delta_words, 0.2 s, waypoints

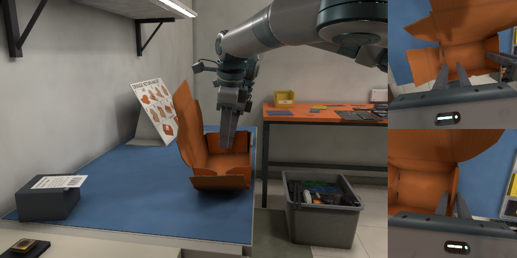R 115 293 1023, -21 98 4, 18 0 98, 24. L 78 225 817, -6 96 27, 18 -26 95, 26. Base. Camera 374, 0 23 97, 100 2 0

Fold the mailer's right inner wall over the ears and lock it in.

R right 2 up 17 away 10 tipaway 0 open 1 L right 0 B500500500
